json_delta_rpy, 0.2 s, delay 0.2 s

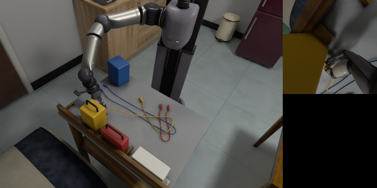R 604 -180 41, 36 87 -34, -17 -30 -94, 3, tips 13 36 101, 20 52 107, 6 52 107, -8 34 55. Base. Camera 1076 136 788, -65 -20 -73, -36 93 7

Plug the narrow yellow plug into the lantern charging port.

{"arm": {"grip": 0.00}}
